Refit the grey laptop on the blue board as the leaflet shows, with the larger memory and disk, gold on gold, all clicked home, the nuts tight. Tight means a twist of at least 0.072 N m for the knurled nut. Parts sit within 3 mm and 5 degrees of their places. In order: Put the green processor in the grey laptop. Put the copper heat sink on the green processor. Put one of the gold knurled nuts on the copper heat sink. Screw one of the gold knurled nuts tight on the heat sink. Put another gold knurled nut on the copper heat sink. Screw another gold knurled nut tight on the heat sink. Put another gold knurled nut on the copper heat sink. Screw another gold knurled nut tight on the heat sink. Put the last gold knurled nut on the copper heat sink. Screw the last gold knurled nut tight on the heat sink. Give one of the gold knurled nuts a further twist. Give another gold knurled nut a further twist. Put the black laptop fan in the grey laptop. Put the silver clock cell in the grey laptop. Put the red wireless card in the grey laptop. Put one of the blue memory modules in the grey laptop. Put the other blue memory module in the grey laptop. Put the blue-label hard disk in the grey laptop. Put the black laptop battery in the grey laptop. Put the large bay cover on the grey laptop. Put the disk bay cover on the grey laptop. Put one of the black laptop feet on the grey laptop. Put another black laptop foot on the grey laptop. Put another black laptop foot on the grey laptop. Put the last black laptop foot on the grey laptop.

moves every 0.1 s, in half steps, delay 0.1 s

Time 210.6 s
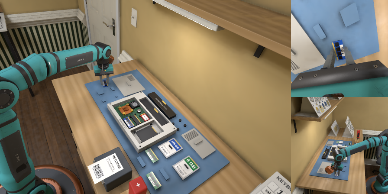C542 R451683480500600500406500465029

R516418474
R535416447500496500500
R559438411500492500500
R578468386500490500500
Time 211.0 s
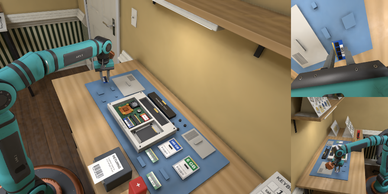C542 R455670475500600500407500464029

R588490372500490500500
R592498367498490499500
R590498367498488499500
R590498367498488499500
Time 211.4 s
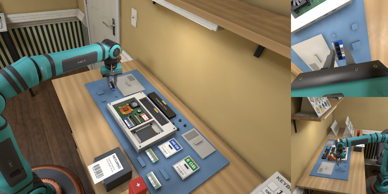C542 R470668453500600501409500458029

R590498365498488499500
R592498367498490499500
R591500367498490499500
R590500369498488499500
